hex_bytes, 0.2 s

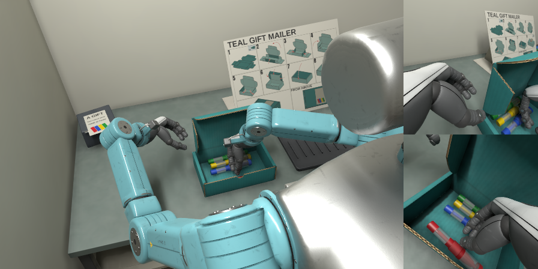R 45 779 705, -7 95 -30, -29 27 92, 6, tips 15 37 124, 21 58 125, 4 58 125. L -108 697 752, 71 70 1, 4 -3 -100, 34, tips 16 -22 124, 21 -71 125, 4 -71 125. Base. Camera 1666, -5 67 74, 100 7 0

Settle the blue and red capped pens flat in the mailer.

8167DE775800800800EE98008008008008008008007F4806800800800800800800A48800800800800800800800800800800800800
